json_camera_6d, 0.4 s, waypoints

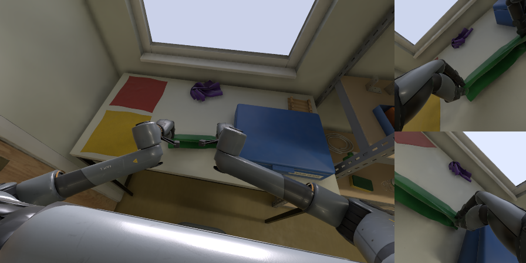R 97 40 718, 0 54 84, 10 -84 53, 0, tips 16 40 125, 24 51 125, 6 52 125, -13 48 121. L -117 29 717, 0 54 84, -17 83 -53, 0, tips 16 -40 123, 24 -54 124, 6 -51 124, -13 -47 121. Base. Head 10 56. Camera 1477, 0 -56 -83
{"right": {"position": [0.097, 0.040, 0.718], "rotation": [-0.994, -0.088, 0.057, 0.105, -0.840, 0.532], "gripper": 0.000, "thumb": [0.016, 0.040, 0.125], "index": [0.024, 0.051, 0.125], "middle": [0.006, 0.052, 0.125], "ring": [-0.013, 0.048, 0.121]}, "left": {"position": [-0.117, 0.029, 0.717], "rotation": [0.986, 0.141, -0.092, -0.168, 0.830, -0.532], "gripper": 0.000, "thumb": [0.016, -0.040, 0.123], "index": [0.024, -0.054, 0.124], "middle": [0.006, -0.051, 0.124], "ring": [-0.013, -0.047, 0.121]}, "base": [0.000, 0.000, 0.000], "head": [0.173, 0.978]}

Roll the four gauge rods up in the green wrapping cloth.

{"right": {"position": [0.093, 0.060, 0.709], "rotation": [-0.994, -0.087, 0.060, 0.105, -0.851, 0.515], "gripper": 0.000, "thumb": [0.020, 0.070, 0.111], "index": [0.022, 0.033, 0.118], "middle": [0.006, 0.042, 0.120], "ring": [-0.013, 0.048, 0.121]}, "left": {"position": [-0.120, 0.049, 0.711], "rotation": [0.986, 0.139, -0.096, -0.169, 0.840, -0.515], "gripper": 0.000, "thumb": [0.020, -0.062, 0.113], "index": [0.023, -0.040, 0.118], "middle": [0.006, -0.045, 0.121], "ring": [-0.013, -0.047, 0.121]}, "base": [0.000, 0.000, 0.000], "head": [0.172, 0.978]}
